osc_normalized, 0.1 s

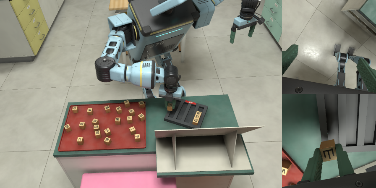R 520 -176 91, -1 -1 -100, 65 76 -2, 25. L 413 312 281, 0 0 -100, 0 -100 0, 110. Base. Camera 1286 -592 1056, -67 23 -71, 40 91 -8

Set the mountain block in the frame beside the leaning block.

[0.062, 0.159, 0.000, -0.002, -0.002, -0.044, 1.00, 0.000, 0.000, 0.000, 0.000, 0.000, 0.000, -1.00, 0.000, 0.000, 0.000]
